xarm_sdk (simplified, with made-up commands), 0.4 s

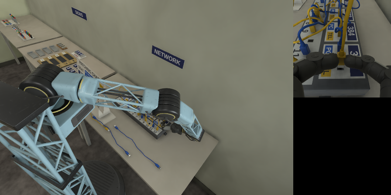R 535 -418 80, 33 86 -40, 93 -37 -3, 7, tips 0 -17 157, 30 95 176, 0 13 159, -30 95 176. Base. Camera -250 -558 1050, 68 26 -69, 41 -91 6
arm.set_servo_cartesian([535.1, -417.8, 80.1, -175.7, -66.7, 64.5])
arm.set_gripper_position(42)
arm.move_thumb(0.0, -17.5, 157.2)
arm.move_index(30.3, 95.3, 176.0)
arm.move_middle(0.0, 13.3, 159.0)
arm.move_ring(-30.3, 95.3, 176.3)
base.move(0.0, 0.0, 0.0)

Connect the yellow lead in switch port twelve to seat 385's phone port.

arm.set_servo_cartesian([535.4, -417.8, 70.9, -175.4, -66.9, 64.2])
arm.set_gripper_position(0)
arm.move_thumb(0.0, -2.8, 148.5)
arm.move_index(30.3, 95.4, 176.2)
arm.move_middle(0.0, -10.4, 143.6)
arm.move_ring(-30.3, 95.2, 176.3)
